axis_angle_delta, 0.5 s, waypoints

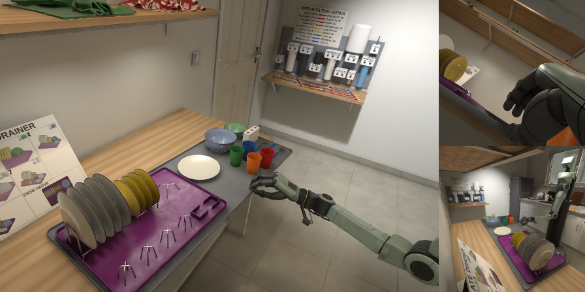R 645 -301 32, 87 -12 -47, 47 -7 88, 16, tips 8 42 146, 30 77 150, 8 77 150, -13 48 80. Base. Camera 715 544 726, 9 -85 -52, -98 -16 9

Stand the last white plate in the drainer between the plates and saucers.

position: 3.9 9.8 0.1; rotation: -0.12 -0.11 -0.99 3.7; gripper: 2.2; thumb: 1.1 -0.7 0.3; index: 0.0 -0.1 0.0; middle: 0.0 0.0 -0.1; ring: 0.0 0.0 0.0
base: 0.0 0.0 0.1
